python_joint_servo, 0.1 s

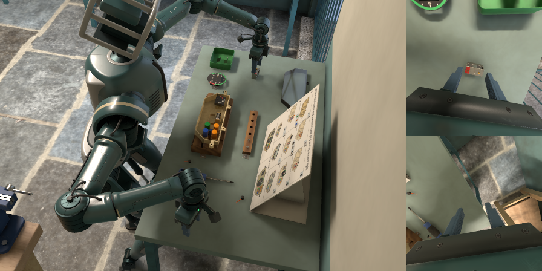R joints 82 107 -75 125 -84 95 -133, 268 -453 151, 0 0 -100, -47 -88 0, 49. L joints 100 55 -117 72 -77 74 -11, 529 420 56, 1 -1 -100, 42 91 -1, 53. Torso joints 380. Base. Camera 283 -1110 1256, 1 68 -74, 100 2 3
right.servo_j([1.438, 1.867, -1.308, 2.186, -1.459, 1.659, -2.322])
right.gripper.move(0.049)
left.servo_j([1.752, 0.957, -2.048, 1.251, -1.350, 1.287, -0.196])
left.gripper.move(0.053)
torso.move(0.380)
base.move(0.000, 0.000, 0.000)

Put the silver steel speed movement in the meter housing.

left.servo_j([1.718, 0.953, -2.049, 1.244, -1.355, 1.254, -0.196])
left.gripper.move(0.051)
